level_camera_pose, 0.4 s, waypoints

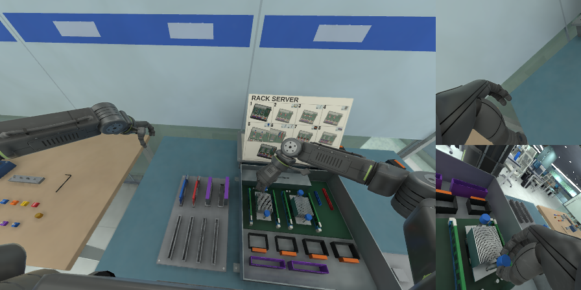R 191 551 286, 2 100 2, -86 2 -51, 15, tips 12 23 104, 20 50 105, 5 50 105, -8 36 49, -18 34 44. L -289 420 436, 0 100 0, -8 0 -100, 58, tips 13 -4 105, 20 -75 105, 6 -74 105, -8 -34 56, -18 -33 50. Base. Camera 637, 0 72 69, 100 0 0
R548638322502600502414502449015t500500500i500500500m500500500r500500500l500500500 L428605359500600500492500400058t500500500i500500500m500500500r500500500l500500500 B500500500

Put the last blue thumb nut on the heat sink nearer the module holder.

R548639322502600503414503449000t501507498i499496499m499495498
